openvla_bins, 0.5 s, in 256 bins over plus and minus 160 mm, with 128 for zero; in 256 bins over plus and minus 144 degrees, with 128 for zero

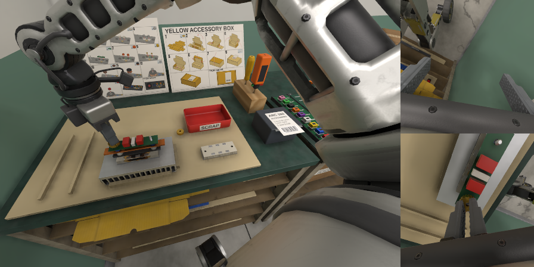R -225 12 377, 0 71 70, 77 45 -45, 8. L -313 318 -92, 0 71 70, -86 36 -36, 110. Base. Head -30 45. Camera 408, 0 -71 -70

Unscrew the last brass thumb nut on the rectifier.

128 130 130 128 116 117 21 128 128 128 128 128 128 255 128 128 128 128 128
